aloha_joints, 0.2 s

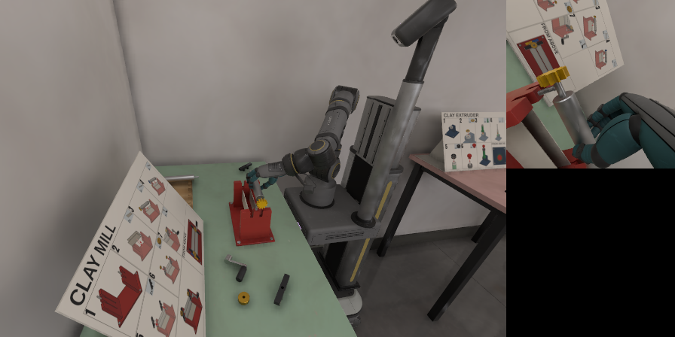R joints -35 -11 19 123 -62 67 79, 374 168 144, 27 -41 -87, 95 -5 32, 19, tips 12 24 105, 17 55 105, 3 55 105. Torso joints 385. Base. Camera 522 751 536, -20 -85 -48, -98 20 5
[-0.609, -0.188, 0.333, 2.153, -1.074, 1.175, 1.378, 0.23, 0.012, 0.024, 0.105, 0.017, 0.055, 0.105, 0.003, 0.055, 0.105, 0.385, 0.000, 0.000, 0.000]

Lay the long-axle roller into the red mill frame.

[-0.610, -0.189, 0.332, 2.153, -1.074, 1.176, 1.370, 0.05, 0.014, 0.047, 0.096, 0.017, 0.041, 0.100, 0.004, 0.046, 0.102, 0.385, 0.000, 0.000, 0.000]
